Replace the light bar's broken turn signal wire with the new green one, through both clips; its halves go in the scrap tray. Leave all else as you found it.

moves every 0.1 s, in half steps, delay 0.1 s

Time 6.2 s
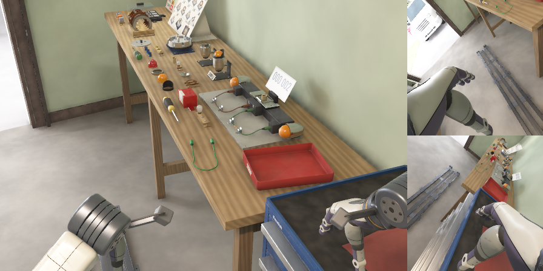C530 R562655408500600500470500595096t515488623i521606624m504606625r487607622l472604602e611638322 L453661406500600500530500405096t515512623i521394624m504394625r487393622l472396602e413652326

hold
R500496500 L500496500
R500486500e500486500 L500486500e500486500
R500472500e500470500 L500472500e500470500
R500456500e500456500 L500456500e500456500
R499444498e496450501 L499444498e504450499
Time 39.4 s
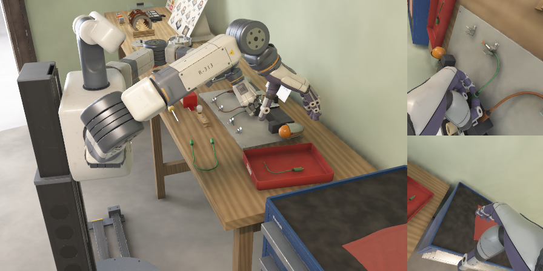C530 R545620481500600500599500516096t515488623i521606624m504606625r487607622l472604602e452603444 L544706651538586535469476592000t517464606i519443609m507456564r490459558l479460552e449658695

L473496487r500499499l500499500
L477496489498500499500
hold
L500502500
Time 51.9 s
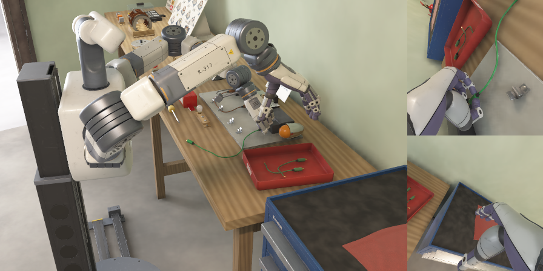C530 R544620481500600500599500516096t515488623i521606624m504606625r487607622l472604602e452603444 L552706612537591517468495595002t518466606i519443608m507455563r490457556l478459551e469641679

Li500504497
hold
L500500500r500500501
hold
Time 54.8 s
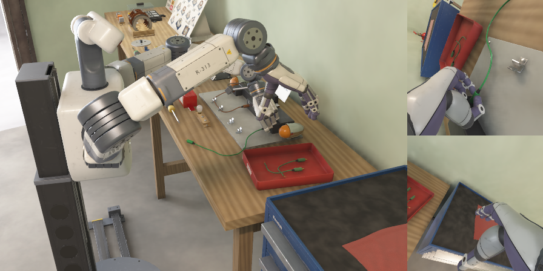C530 R544620481500600500599500516096t515488623i521606624m504606625r487607622l472604602e452603444 L557706614535593505498495600000t523463606i519443608m507455563r490457556l479459551e474651677

hold
hold
L518500513501500498500
L520500514501502498500
L521500515501504498500
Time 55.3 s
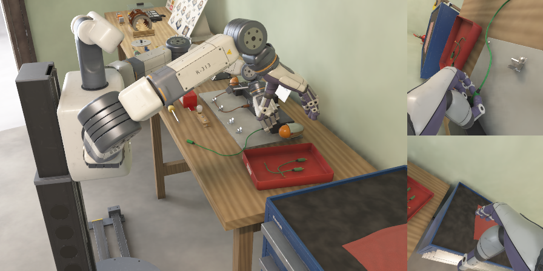C530 R544620481500600500599500516096t515488623i521606624m504606625r487607622l472604602e452603444 L557706614535593505499495600000t523462606i519443608m507455563r490457556l479459551e474651677

L523500516500504500500
hold
L523500516499500497500
Le501496498
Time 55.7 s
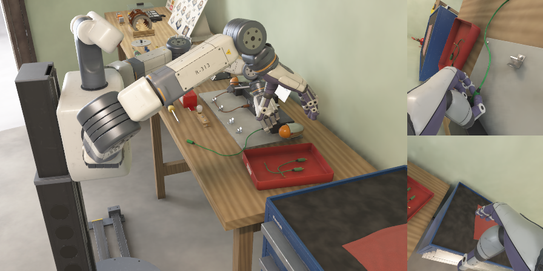C530 R543620481500600500599500516096t515488623i521606624m504606625r487607622l472604602e452603444 L557706614535594504503495600000t524462606i519442608m507455563r490457556l479459551e475652676

hold
hold
hold
L515500511
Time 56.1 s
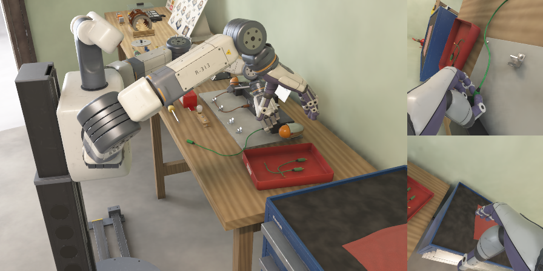C530 R543620481500600500599500516096t515488623i521606624m504606625r487607622l472604602e452603444 L557706614536593503503495600000t525461606i519442608m507455563r490457556l479459551e475651676

L509500505
L504500500500498500500
L499500497
L498500496t498478483
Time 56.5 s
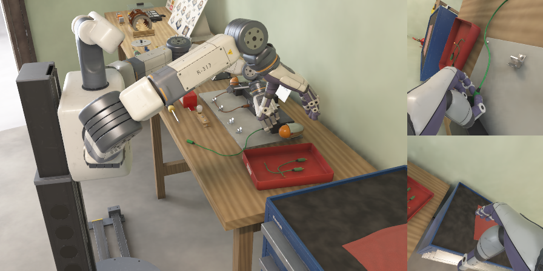C530 R544620481500600500599500516096t515488623i521606624m504606625r487607622l472604602e452603444 L557706614536593504503495600000t524462606i518443608m507455563r490457556l479459551e474651676

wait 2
Lt497481486i505521486m500500499r499499499l500499500
Lt497485489i504517489m500500498r499499498l500499499
L501500498t498492495i502509495m500500499r500500499
Lt500499500i500501500m500500501r501501501l500501500
Lt500501500i500498500
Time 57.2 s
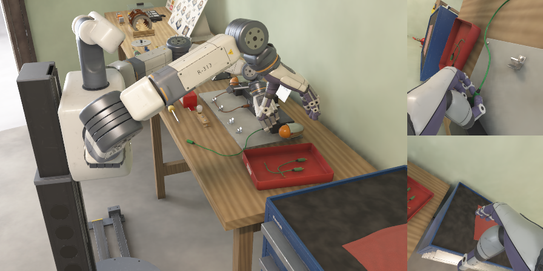C530 R544620481500600500599500516096t515488623i521606624m504606625r487607622l472604602e452603444 L557706613536593504502495600000t524463606i518443608m507455561r490456555l478458550e474651677

Lt500503500i499496500r500500501
Lt499508501i499492499m500501503r500501502l501501502
Lt495509501i499492499m500501506r500503503l501502505
Lt494506501i499495500r500502506l501501504
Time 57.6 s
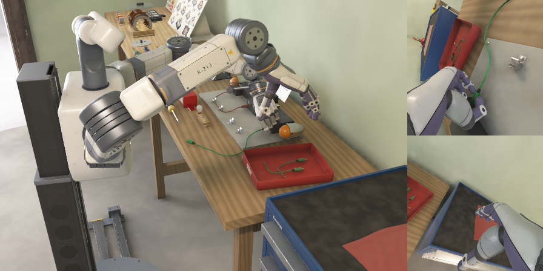C530 R544620481500600500599500516096t515488623i521606624m504606625r487607622l472604602e452603444 L557706613536593504502495600006t524467607i518439608m507455563r490457557l478459551e474651676

Lt495501499i500499500m499500506r500501504l500501506
Lm499500505
L502500501m500501505r500500502l500500504
L502490501m500500502
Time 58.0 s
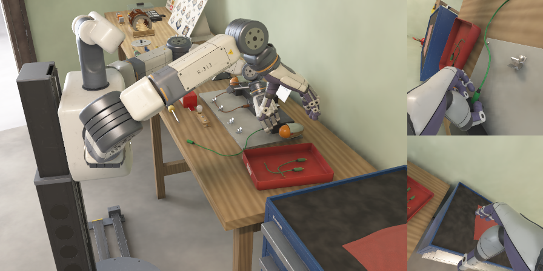C530 R544620481500600500599500516096t515488623i521606624m504606625r487607622l472604602e452603444 L557706613536593504502495600013t518472607i517434608m506456571r491460562l478461557e474651676

L502474501m500500502r499500502
L489458498500488500500t499500500r499500502
L469454494501470498500r500500502e469446521
L449466491504452498500r500500502
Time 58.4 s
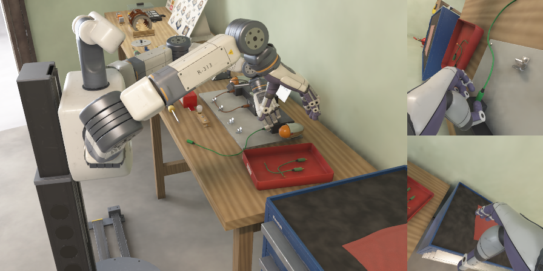C530 R545620481500600500599500516096t515488623i521606624m504606625r487607622l472604602e452603444 L557702613536593504501495600012t518472606i518434608m506456574r490460564l478461559e473649677

L437482489504442498500
L433494488501440498500
L432500486501440498500
L434500487501438498500e479464504
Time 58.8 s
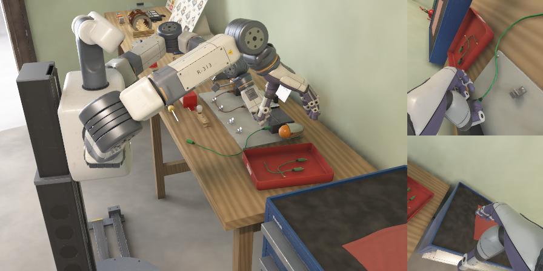C530 R544620481500600500599500516096t515488623i521606624m504606625r487607622l472604602e452603444 L546697612534592518467493594012t517472606i518434608m506456574r490460566l478461559e465636681

L432500486501434498500
L433500488501430498500
L433498488502430497500
L431498487502430497500
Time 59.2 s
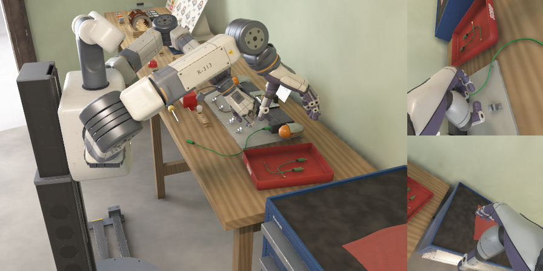C530 R544620481500600500599500516096t515488623i521606624m504606625r487607622l472604602e452603444 L533698610524592531432493573012t517472606i518434608m506456574r490460566l478461559e463630681

L431498487502430497500
L428500488502428497500e539468444
L430500489504430498500e545468436
L430502489503428499500e547468428
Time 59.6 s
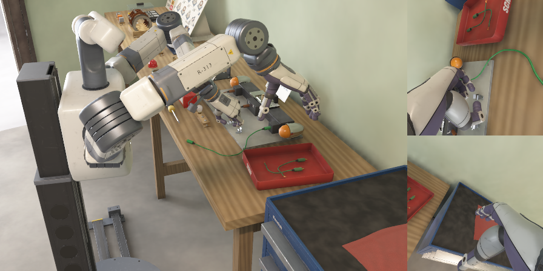C530 R544620481500600500599500516096t515488623i521606624m504606625r487607622l472604602e452603444 L519697609510591540407495536012t517472606i518434608m506456574r490460566l478461559e468626674

L430500489503430499500e543466423
L430502489503428499500e538466418
L430502489503430499500e535476423
L430506489503430499500e529472422
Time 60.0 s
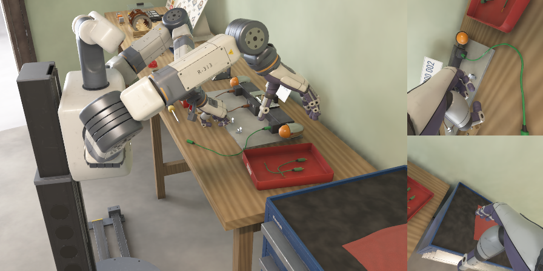C530 R544620481500600500599500516096t515488623i521606624m504606625r487607622l472604602e452603444 L505697607493590542400497491012t517472606i518434608m506456574r490460566l478461559e476619661

L432510490503430499500e519458416
L432516493503428499500e516466421
L440518492502434501500e516488440
L447522492502440501500
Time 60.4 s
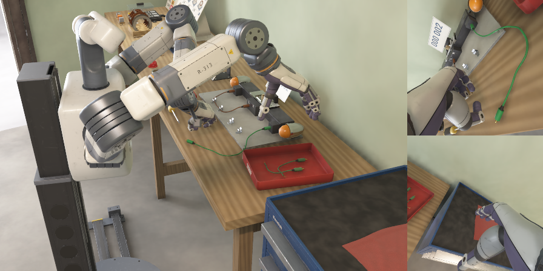C530 R544620481500600500599500516096t515488623i521606624m504606625r487607622l472604602e452603444 L493699605479590538412499453012t517472606i518434608m506456574r490460566l478461559e480613646

L461520496502456501500
L471516497502468501500
L485508498499482502500
L495502497499492502500
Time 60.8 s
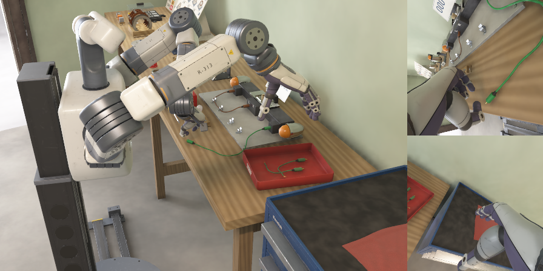C530 R545620481500600500599500516096t515488623i521606624m504606625r487607622l472604602e452603444 L483702604467590529434501425012t517472606i518434608m506456574r490460566l478461559e483615640

hold
hold
hold
L503512495
L508524491500498500500
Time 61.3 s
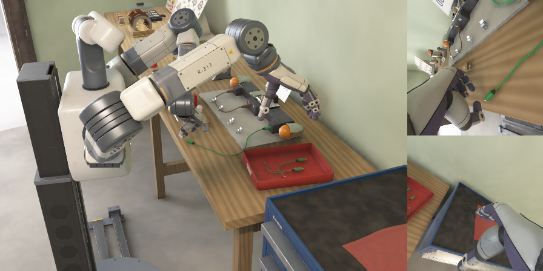C530 R544620481500600500599500516096t515488623i521606624m504606625r487607622l472604602e452603444 L482703604466590527437500422012t517472606i518434608m506456574r490460566l478461559e483615640

L510536487
L512538488
L507534492
L502526497
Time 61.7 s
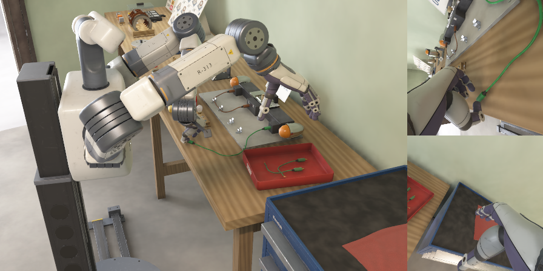C530 R544620481500600500599500516096t515488623i521606624m504606625r487607622l472604602e452603444 L484708602465590527438500422012t517472606i518434608m506456574r490460566l478461559e486619637

L500514500
hold
L500502500500498500500
hold
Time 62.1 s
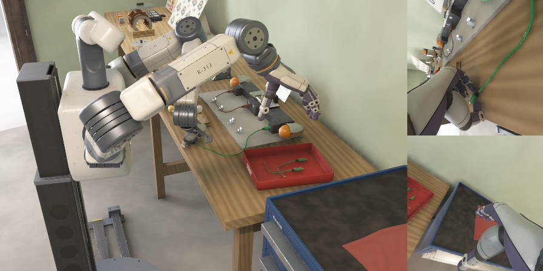C530 R544620481500600500599500516096t515488623i521606624m504606625r487607622l472604602e452603444 L484712601465590527438500422012t517472606i518434607m506456574r490460566l478461559e488621636

hold
Lt500495500i500504501
hold
Li500505500
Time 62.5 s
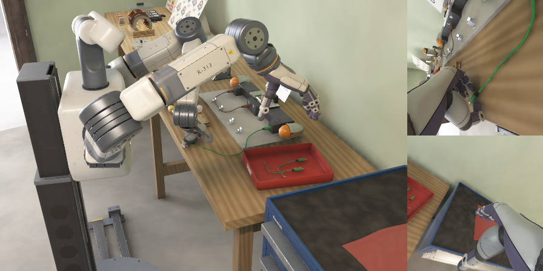C530 R544620481500600500599500516096t515488623i521606624m504606625r487607622l472604602e452603444 L484712601465590527438500421011t517471606i517434607m506456574r490460566l478461559e488621635

Li500505500
Lt500499500i500505500
Lt500503500i500505500
Lt500504500i500505500
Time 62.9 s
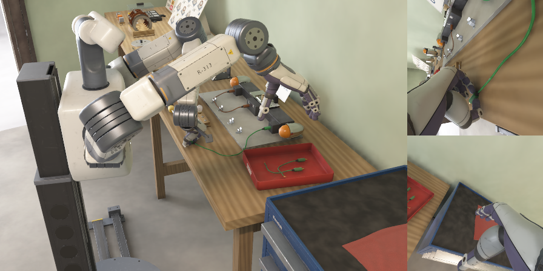C530 R544620481500600500599500516096t515488623i521606624m504606625r487607622l472604602e452603444 L484712601465590527439500421004t517467606i518440607m506456574r490460566l478461559e488621635

hold
Li500504500
Li500504501
Li500504500
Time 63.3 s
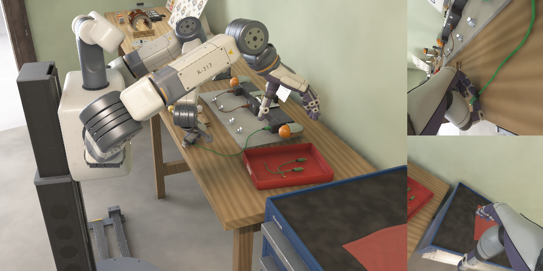C530 R544620481500600500599500516096t515488623i521606624m504606625r487607622l472604602e452603444 L484712601465590527439500421005t517470606i519444607m506456574r490460566l478461559e488621635

Lt500499500i500501500
Lt501496498i501502498m500500499r500500499l501500499
Lt501493497i501504497m500500497r500500497l501500497
Lt501493497i501505497
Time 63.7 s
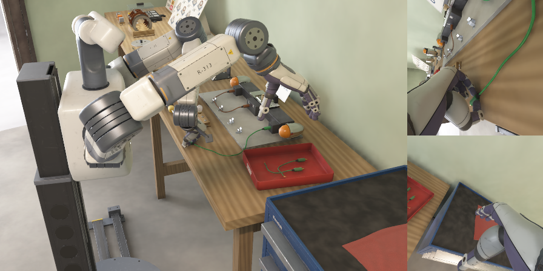C530 R544620481500600500599500516096t515488623i521606624m504606625r487607622l472604602e452603444 L484712601465590527439500421004t517470606i519446607m506456574r490460566l479461559e488621636

Lm500500497r500500497
Lt500496497m500500497r500500497l501500498
Lm500500497l501500498
Lm500500497r500500497l500500498
L501498503t500495497i501508496m500500497l500500498
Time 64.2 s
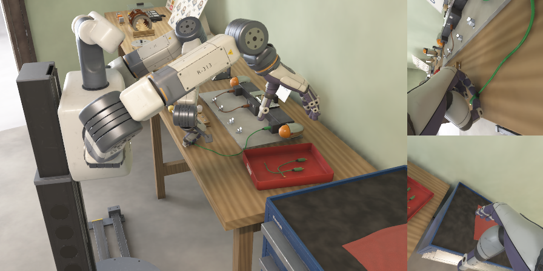C530 R544620481500600500599500516096t515488623i521606624m504606625r487607622l472604602e452603444 L484712601465590527438500421002t518467606i519444608m506456570r490460562l479460556e488621635

L501484503t500495496i502509495m500500497r500499497l500500498
L502464504500502500500t500496497m500500497l500499498
L513444510501516503500t499499498i501506497m500500497r500499498l500499498
L525438521501532505500t499500499i499505497m500499498
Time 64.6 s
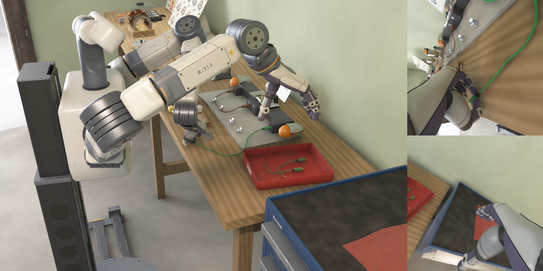C530 R545620481500600500599500516096t515488623i521606624m504606625r487607622l472604602e452603444 L484709601465590527438500421001t518466606i520444608m506456565r490459558l479460553e487619637

L542454536501550510500r500499499l500499499
L550478545500562512500
L556496551500570512500t500497498i501506497r499499499e462496577
L556502551500572512500r499499499e457500581
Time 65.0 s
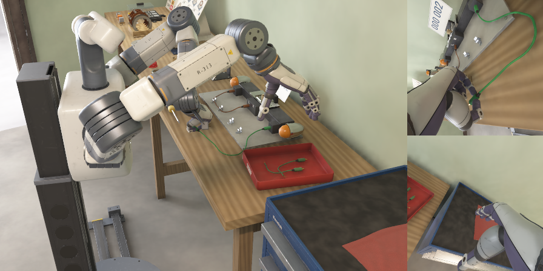C530 R544620481500600500599500516096t515488623i521606624m504606625r487607622l472604602e452603444 L491700607469588537419496442003t518468606i519445608m506455563r490459557l478459551e480615647

L556502551500572512500t500496497i501507496e451504587
L555500553502572513500t500495497i502509495m500500499r500499499e446512593
L557500554500572512500t500494496i502510494e437516593
L557500554500572512500
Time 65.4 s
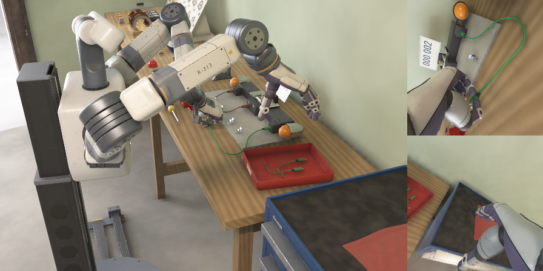C530 R544620481500600500599500516096t515488623i521606624m504606625r487607622l472604602e452603444 L502700617482586548402489484002t518467607i519444608m506455563r490458556l478459551e472615662

L555500553500572512500
L555500553500572512500i502509494e428548588
L556500556500572512500e429556581
L555500557500572512500e435554568
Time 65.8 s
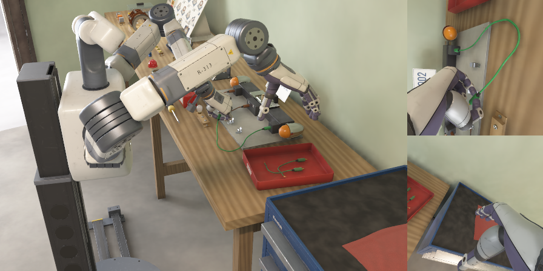C530 R544620481500600500599500516096t515488623i521606624m504606625r487607622l472604602e452603444 L513700628499585553407480530002t518467607i519444608m506455562r490457556l478459551e459621679

L555498557500572512500e444554556
L556500556502572513500e459554543
L557502557502572513500e473546531
L558504555500570512500e491534516
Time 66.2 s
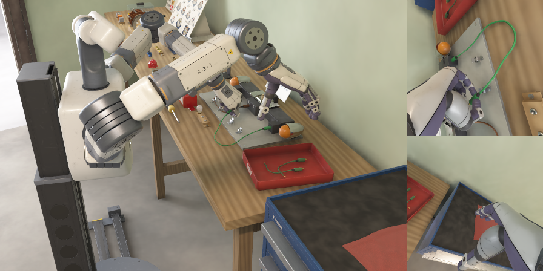C530 R544620481500600500599500516096t515488623i521606624m504606625r487607622l472604602e452603444 L525700638516585549432473568002t518467607i519444608m506455562r490457556l478459551e448631690

L557514549499560509500e507524504
L553524540501546505500
L542530527502528504500
L532528516
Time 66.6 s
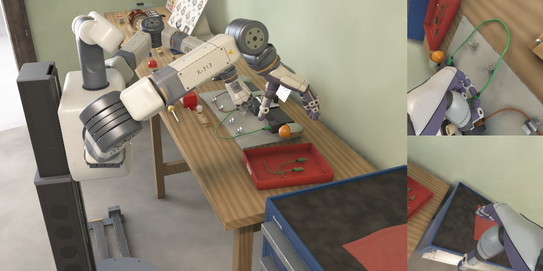C530 R544620481500600500599500516096t515488623i521606624m504606625r487607622l472604602e452603444 L536702647528587541464470588002t518467606i519444608m506455562r490457556l478459551e449637692

L517518507500504500500t500496497i502508495
Lt499499498i501506497
L500500500t499500499i501505497
Lm500500501
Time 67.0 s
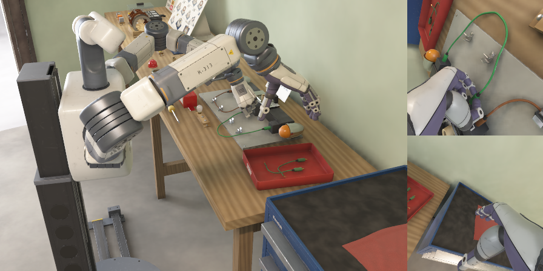C530 R545620481500600500599500516096t515488623i521606624m504606625r487607622l472604602e452603444 L540706649530587539470469590002t518467606i519444608m506455562r490457556l478459551e452639691

Lr500500501
hold
L500500500500500504500
L504500500497498510500
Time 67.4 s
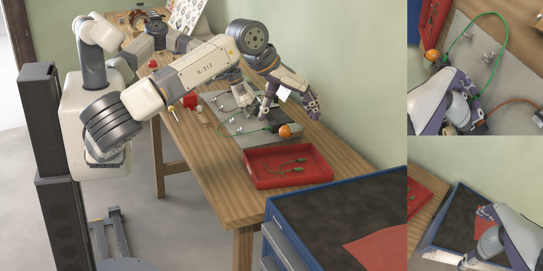C530 R544620481500600500599500516096t515488623i521606624m504606625r487607622l472604602e452603444 L540706649530587539470469590003t517468606i519445607m506455563r490457556l478458551e452639691

L510500499496498514500
L513500501
L512500503
L510500506499502502500
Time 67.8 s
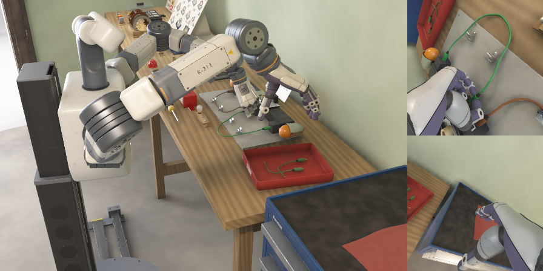C530 R544620481500600500599500516096t515488623i521606624m504606625r487607622l472604602e452603444 L541706649523589538471469591003t517468606i519445607m506455563r490457557l478459551e455639689

L508500507500504500500
Lt499498498i500505497
Lt499497498i500506497r500500499
Lt500496498
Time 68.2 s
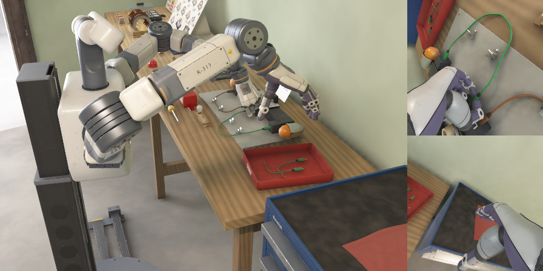C530 R544620481500600500599500516096t515488623i521606624m504606625r487607622l472604602e452603444 L542706650524590538473469591003t518468606i519445607m506455563r490457557l478459551e456640689

Lt500495498i502508496
L503500502t499493496i502510494
Lt501486491i504517488m500500501r500500501
L503500502500502500500t502478485i505523481
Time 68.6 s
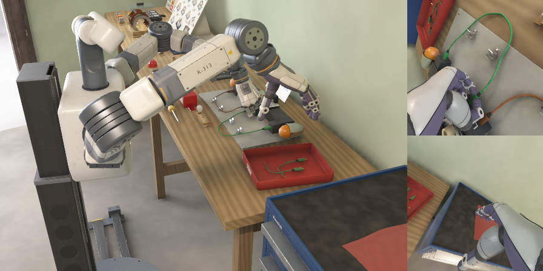C530 R544620481500600500599500516096t515488623i521606624m504606625r487607622l472604602e452603444 L543706650524589538473469591002t518467607i519445608m506455563r490458556l478459551e456640689

L505498503500504500500m500500499
L507498504498508499500t502476484i506525480m500500499r500499499
L510500506498512499500
L513500510500516500500t501476483
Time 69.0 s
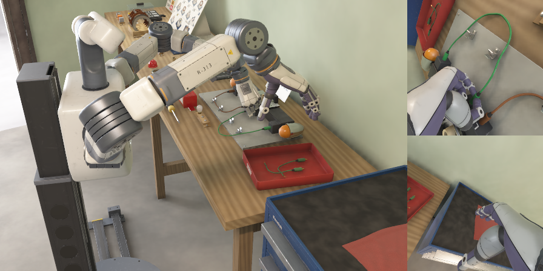C530 R544620481500600500599500516096t515488623i521606624m504606625r487607622l472604602e452603444 L543706650525590537476469592001t519466607i519445608m506455563r490457557l478459551e456640689

L516500512500520500500
L518498513500524500500
L521498512498522499500e510504494
L521498512499518497500
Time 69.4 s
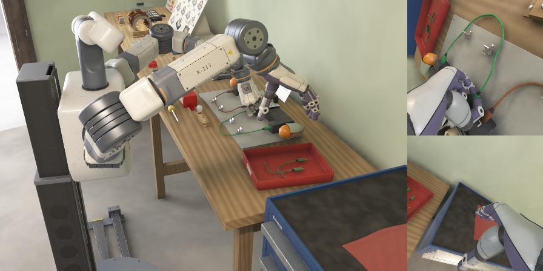C530 R544620481500600500599500516096t515488623i521606624m504606625r487607622l472604602e452603444 L544706651528590533487469594000t520465606i519444608m506455563r490457556l478459551e457642689

L521498512499512497500
hold
hold
hold
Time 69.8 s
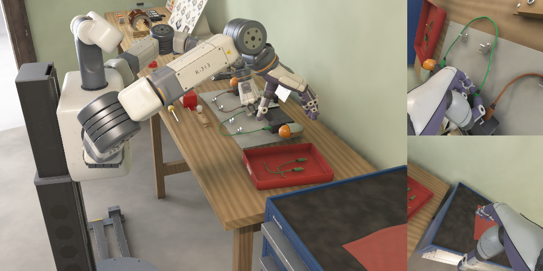C530 R544620481500600500599500516096t515488623i521606624m504606625r487607622l472604602e452603444 L545706651531590530496470595000t523464605i519444608m506455563r490457556l478459551e458642688

L512498507
L508498502501500498500
L504498498
L499498495
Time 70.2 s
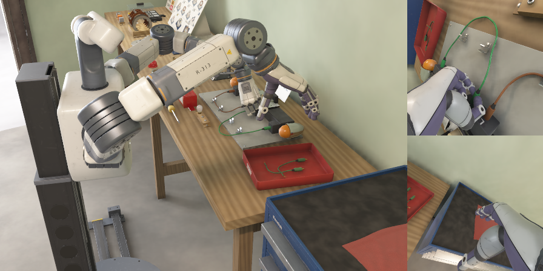C530 R544620481500600500599500516096t515488623i521606624m504606625r487607622l472604602e452603444 L545706651532590530496470595000t523464605i519444608m506455563r490457556l478459551e458642688

L497498494t499477484i506525481
hold
hold
hold
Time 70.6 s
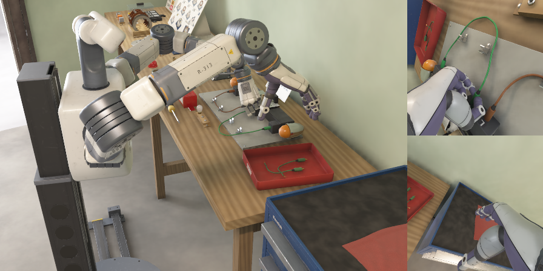C530 R544620481500600500599500516096t515488623i521606624m504606625r487607622l472604602e452603444 L545706650532590530496469595000t522465607i519445608m506455563r490457556l478459551e457642689

L499498497t499487492i503514491
Lt500499500i500501500
L501498498t500502500i500498500
Lt500504500i500496500
Lt499507500i499490499m500501503r500501502l500501501
Lt496507500i499491499m500500506r500500504l500501504
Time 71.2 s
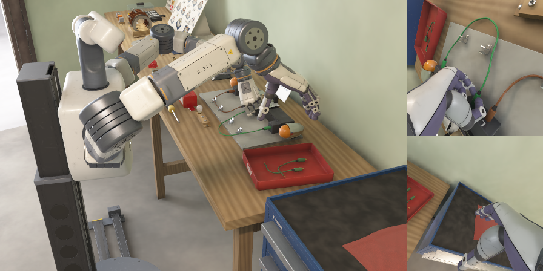C530 R544620481500600500599500516096t515488623i521606624m504606625r487607622l472604602e452603444 L545706650532590530496469595004t523468607i519443609m506455563r490457556l478459551e457642688

Lt496501499i499495499m500500506r500501504l500501503
Lt496498499m500500506r500503504l501501505
Lt496497500m500501505r500503504l501501504
Lt496498500m500501504r500501504l501501504
